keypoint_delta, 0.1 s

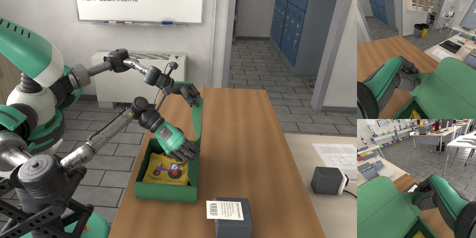R 55 547 767, 66 71 26, 38 -1 -93, 5, tips 13 36 125, 21 56 125, 4 57 126, -14 63 124, -28 54 109. L 83 543 1089, 61 70 -38, -54 1 -84, 1, tips 14 -39 124, 21 -55 124, 4 -57 125, -13 -61 123, -28 -54 109. Base. Camera 1597, 0 49 87, 100 -1 0

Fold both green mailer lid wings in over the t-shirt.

R497501516509501478500501485t503502500i500500500m500499500r501493498l500500500 L494501484513501522504501517t502497499i500500500m500503499r500506498l500500500 B500500500
